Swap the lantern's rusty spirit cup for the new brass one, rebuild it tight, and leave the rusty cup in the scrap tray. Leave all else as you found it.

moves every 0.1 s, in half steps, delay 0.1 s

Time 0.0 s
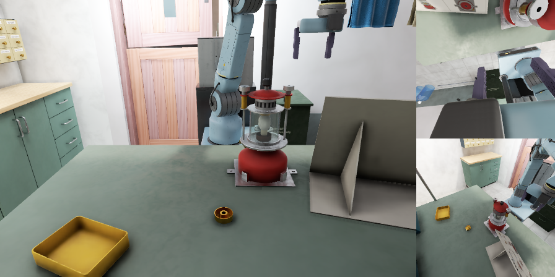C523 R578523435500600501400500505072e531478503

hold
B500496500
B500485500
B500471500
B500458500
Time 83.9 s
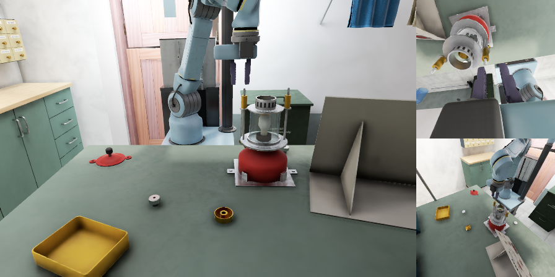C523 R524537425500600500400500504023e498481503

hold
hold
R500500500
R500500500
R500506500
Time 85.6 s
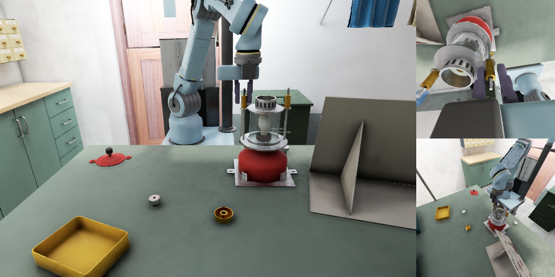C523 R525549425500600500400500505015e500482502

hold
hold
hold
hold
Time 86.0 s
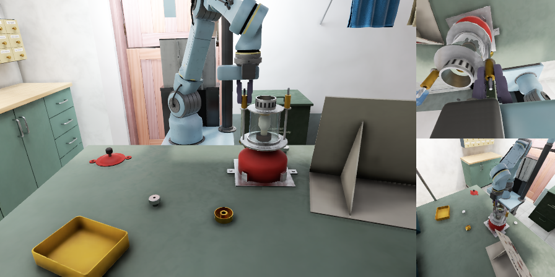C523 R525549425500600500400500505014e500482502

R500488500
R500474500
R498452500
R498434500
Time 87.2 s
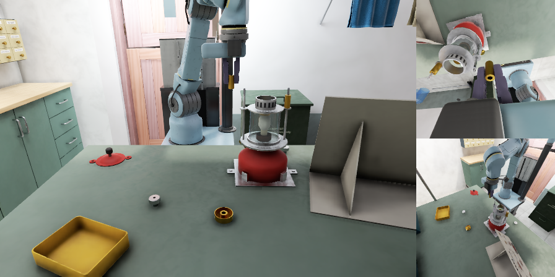C523 R514537421500600501400500505014e496481501

R441604479
R447608480
R449608481498500502500
R450610483
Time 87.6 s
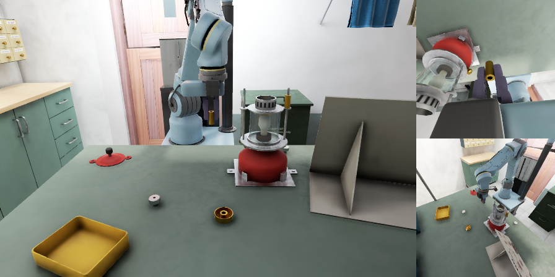C523 R501560416500600501400500505014e496484495

R450608483
R451608481
R458600484
R468588488e507534450
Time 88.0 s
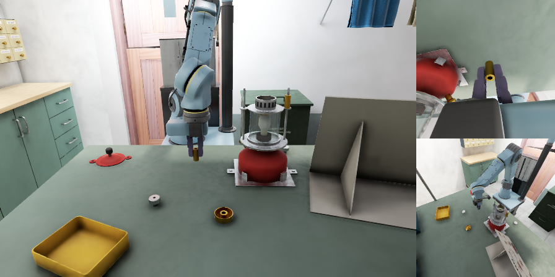C523 R490584412500600500400500505014e496489484

R483566493
R494546497
R498526500
R500518500
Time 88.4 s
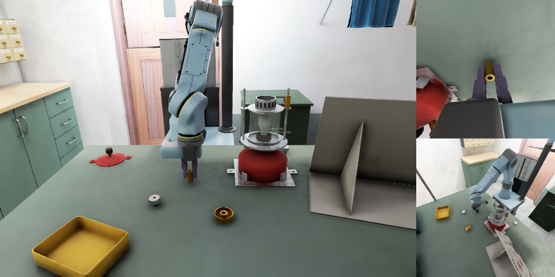C523 R487598411500600500400500505014e497495475

hold
hold
R500504500500500500510
R500504500500500500509
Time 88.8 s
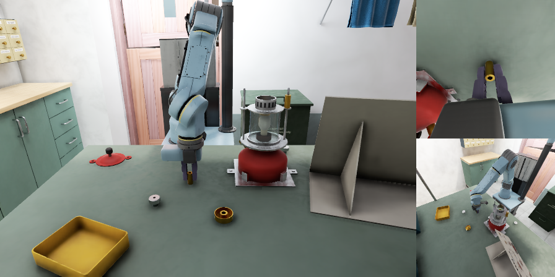C523 R486599411500600500400500505014e498496475

hold
hold
R502498500
R504488501
R508474501
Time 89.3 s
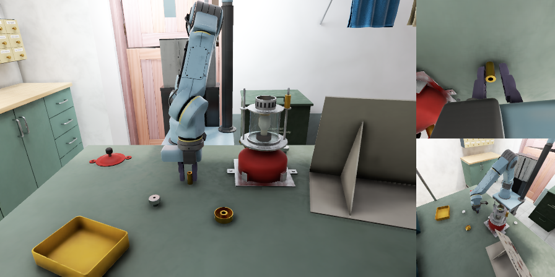C523 R487599411500600500400500505023e498496474

R506450501
R504430501
R518410503
R533400506
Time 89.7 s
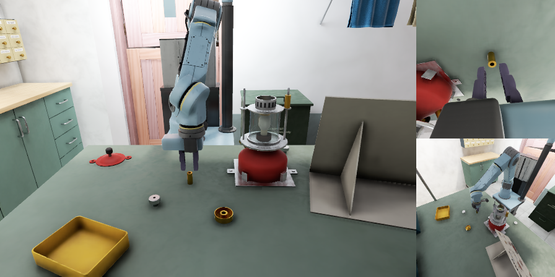C523 R488589411500600500400500505023e497492480

R541396507
R541398507
R545396508
R549398511
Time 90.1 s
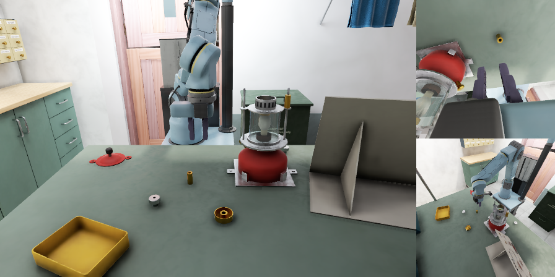C523 R496566412499600499400499505023e496486490

R555402510
R561408511e513496517
R573418513502500498500e520500512
R587428515e526504505
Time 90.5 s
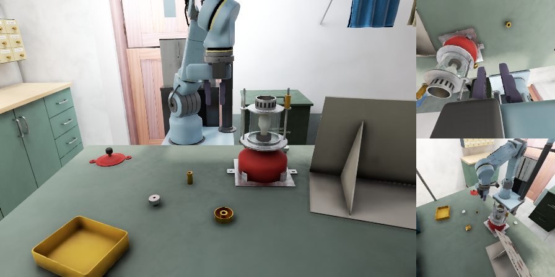C523 R508544415499600499400499505023e497484496

R597450515e533510500
R607472517
R613494518
R613506518
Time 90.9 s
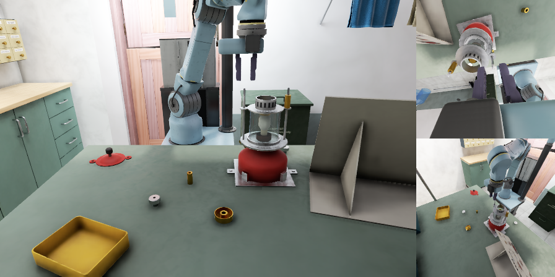C523 R529532418500600500400500505023e503485497

R598518518
R579526514
R555524510
R530520503
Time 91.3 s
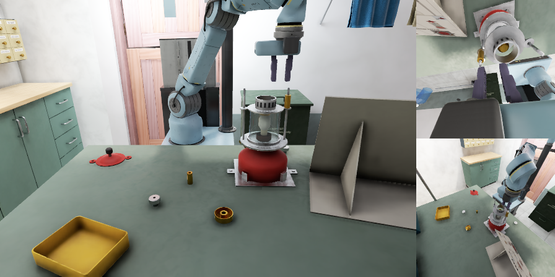C523 R550535422500600500400500505023e513490495

R512510502
hold
hold
hold
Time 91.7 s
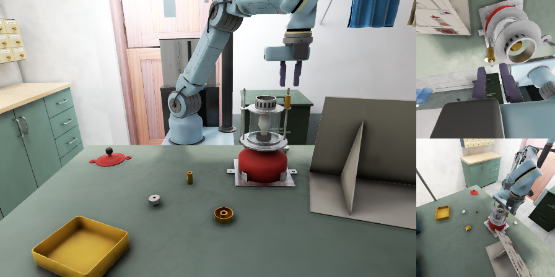C523 R554538423500600500400500505023e515491495

R498510500
R498522500
R500538498
R500546498
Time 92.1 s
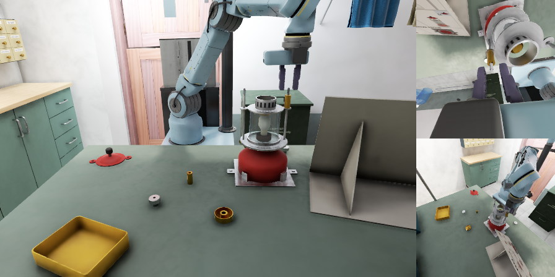C523 R554541423500600500400500505023e515491495

R496538499
R494526501
R494512501
hold
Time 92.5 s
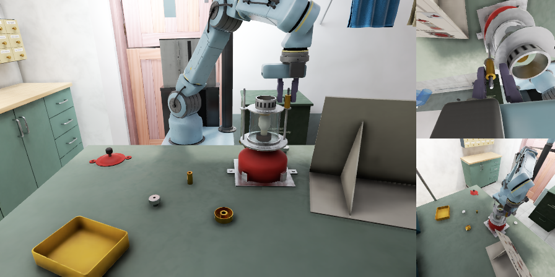C523 R553549423500600500400500505023e515491495

R500500500
R500500500500500500477
hold
hold
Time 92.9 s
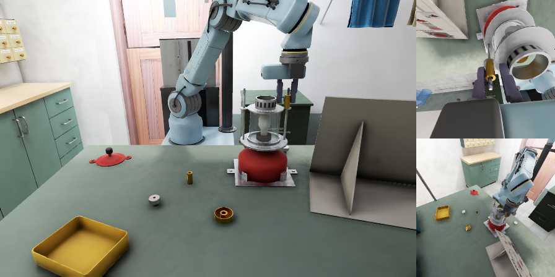C523 R553549423500600500400500505023e515491496

hold
hold
hold
hold
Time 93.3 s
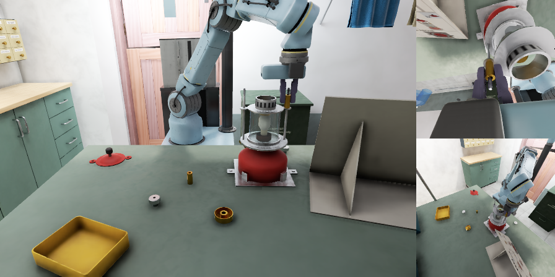C523 R553549423500600500400500505014e515491496

hold
hold
hold
R500488498
R500474500
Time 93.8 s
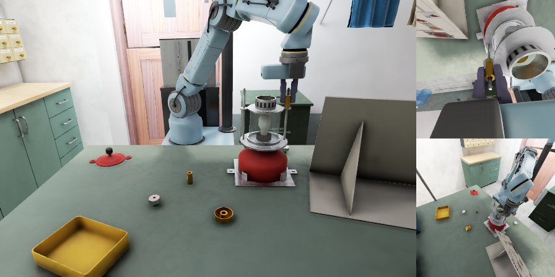C523 R553549423500600500400500505014e515491496

R500456500
R500438500
R500430500e500502498
R502434502
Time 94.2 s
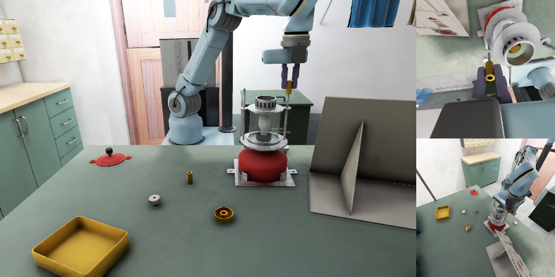C523 R553538423500600500400500505014e514491495

R513456506
R525480509
R546508516
R563530523
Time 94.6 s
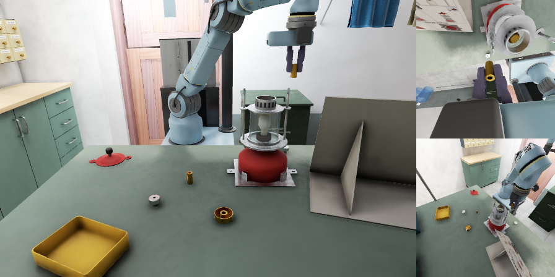C523 R557530424500600500400500505014e516492494

R576552530
R580572531
R574586528
R568592526
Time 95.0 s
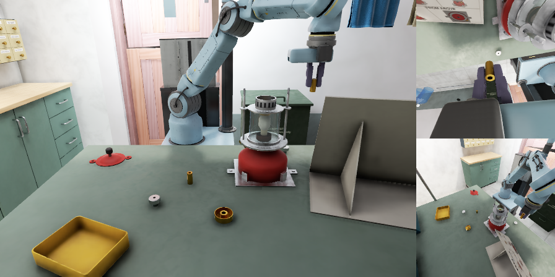C523 R574543431500600500400500505014e523495496

R564594526
R561594523
R561596523e550538507
R561594523e552544507
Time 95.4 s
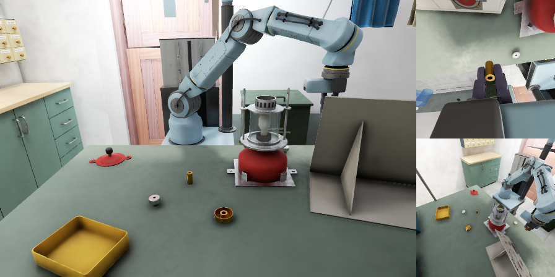C523 R588564436500600500400500505014e533502498

R563598523
R559596521
R551590519
R538578515
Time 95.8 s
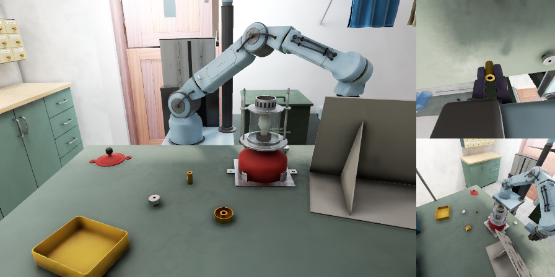C523 R601586441500600500400500505014e544512498

R519558507
R506540503
R500524500
R500518500
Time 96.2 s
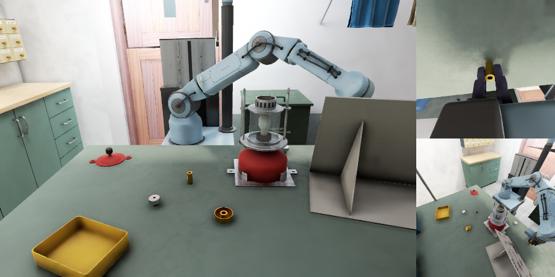C523 R605597443500600500400500505014e549519498

R500508500
hold
hold
R500502500
R500504500
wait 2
R500506500500500500510
hold
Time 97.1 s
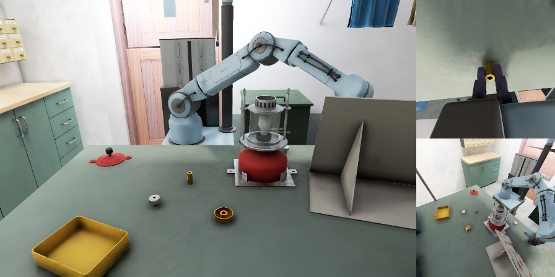C523 R605599443500600500400500505014e550520497

hold
hold
R502492500
R506482499
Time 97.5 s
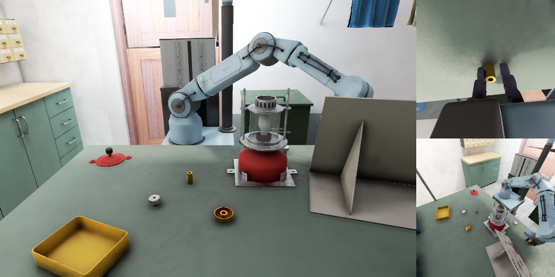C523 R605600443500600500400500505024e550520497

R506462499
R502440498
R487422496
R465416490
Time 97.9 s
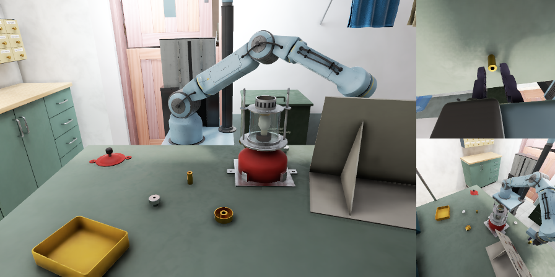C523 R606592443500600500400500505024e549518498

R450412485500500500539
R442410482
R438408481
R436408481
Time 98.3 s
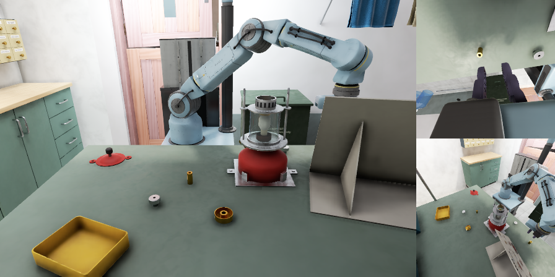C523 R596572440500600500400500505031e540507498

R436408481e459462505
R438410481
R438410481
R436410481
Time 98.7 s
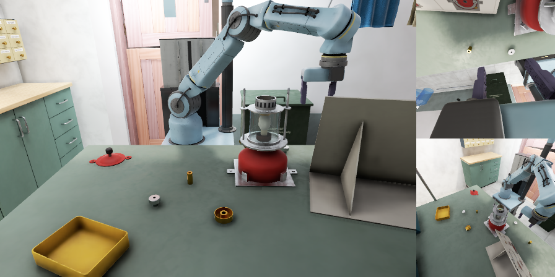C523 R582551435500600500400500505063e530499499

R436410481
R435410478
R435418478
R434428480
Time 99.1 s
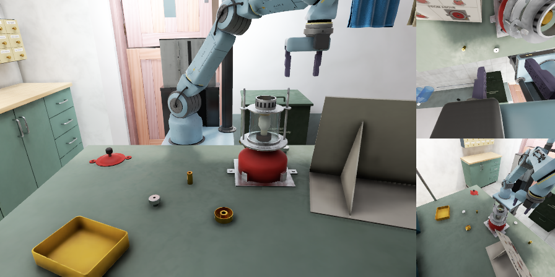C523 R568531431500600500400500505063e521493497

R438450481
R446478482
R454518486
R460558487
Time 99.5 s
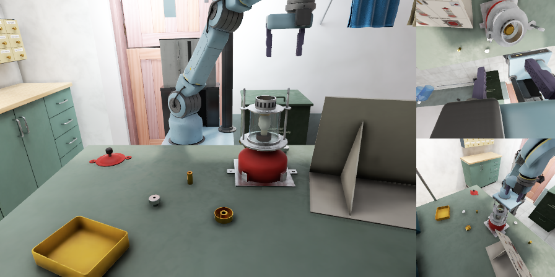C523 R554520426500600500400500505063e514491494

R466576488
R473582491
R483568495
R488548498
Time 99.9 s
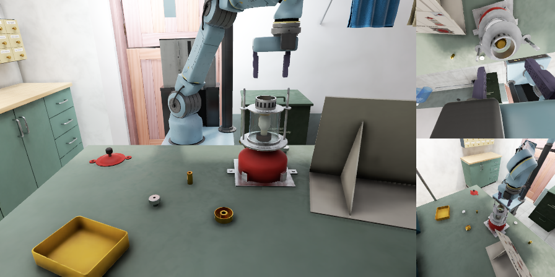C523 R547535424500600500400500505063e510488497

R494524499e505500505
R498508500
hold
hold
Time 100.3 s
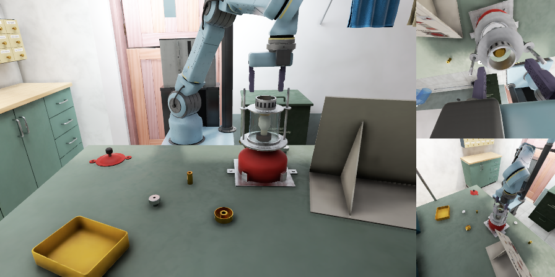C523 R545541424500600500400500505063e510488498

hold
R500508500
R500520500
R500534500
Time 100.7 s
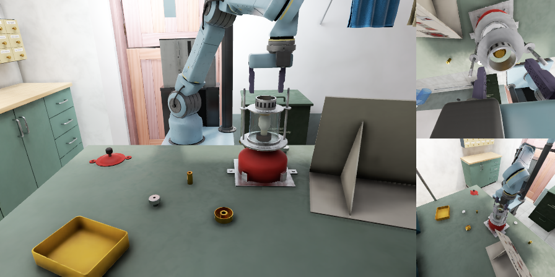C523 R545543423500600500400500505063e510488498

R498540500
R496534499
R494524499
hold
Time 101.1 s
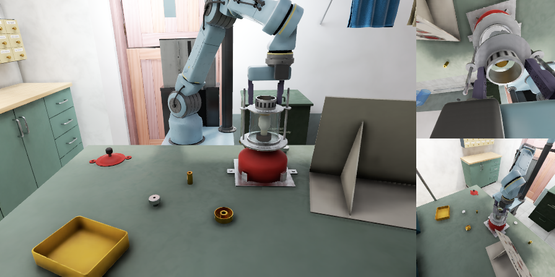C523 R544550423500600500400500505063e511488498

R498504500
hold
R500500502500500500460
R500500502500500500460
R500500500500500500460
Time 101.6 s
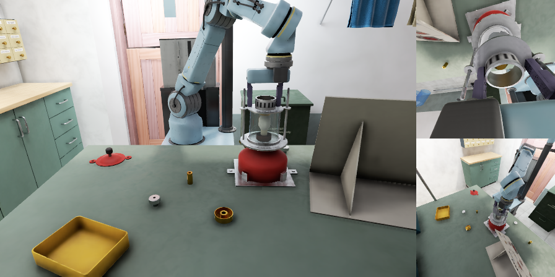C523 R544551423500600500400500505063e511488498

R500500498500500500460
R500500500500500500490
R500500500500500500490
R500500500500500500490
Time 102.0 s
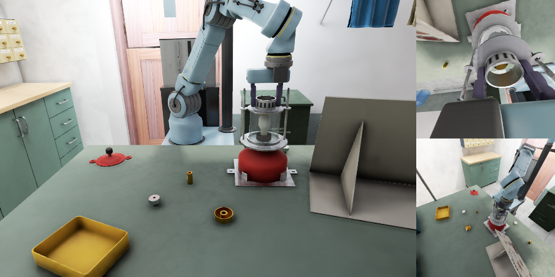C523 R544551423500600500400500505053e511488498

hold
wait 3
R500488500
R500474500
R500454500
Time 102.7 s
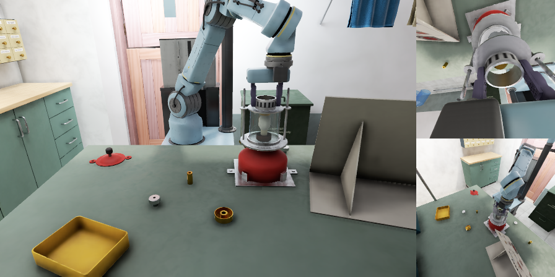C523 R544550423500600500400500505053e511488498

R500436500
R498426502
R498432502
R492450501500502500500
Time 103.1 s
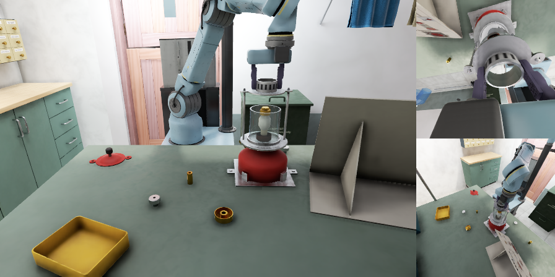C523 R544537423500600500400500505053e509487498

R482470501500506500500
R461482503500512500500
R438488507500520500500
R411492510500528500500
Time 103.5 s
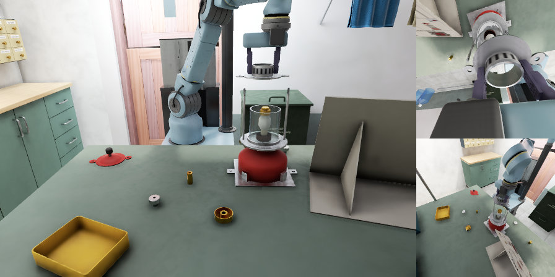C523 R539529424500600500400500510053e506486499

R392496513500532500500
R384504514502536500500e451476536
R386516514502536500500e458480531
R392536513500538500500
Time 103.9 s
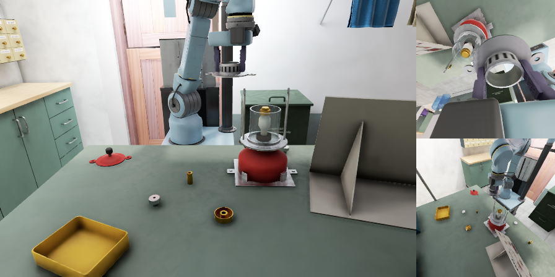C523 R517529426500600500406500533053e495480506

R394554512500540500500
R407568510502538502500
R415578509502536502500
R421584510500536500500
